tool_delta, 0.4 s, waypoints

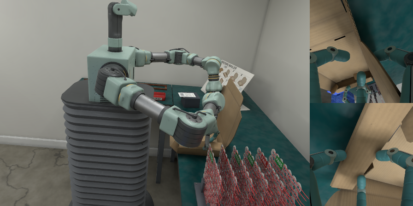R 275 597 913, 2 98 18, 10 -18 98, 58, tips 0 -38 139, 32 19 139, -32 19 138. L 377 520 1172, 14 95 -26, 98 -9 18, 45, tips 0 30 132, 26 -15 132, -26 -15 133. Base. Camera 661, 3 41 91, 100 -7 0

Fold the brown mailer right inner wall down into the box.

R500500501500500500499t500501500i500500500m500500500 L500497501501501502498t500497499i500500500m500500500 B500500500
